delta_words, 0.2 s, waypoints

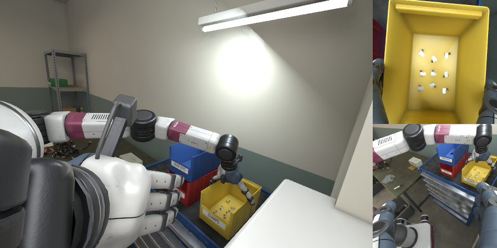R -77 160 218, -3 49 87, 99 13 -4, 126, tips 0 -75 145, 23 74 147, 0 74 147, -23 74 147. L 221 436 606, 27 93 26, 70 0 -72, 126, tips 0 86 139, 23 -83 142, 0 -85 140, -23 -90 136. Camera 553, 2 26 97, 100 -7 0

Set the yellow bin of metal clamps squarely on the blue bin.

R right 0 L right 0t500469511i500517507m500520508r500515507
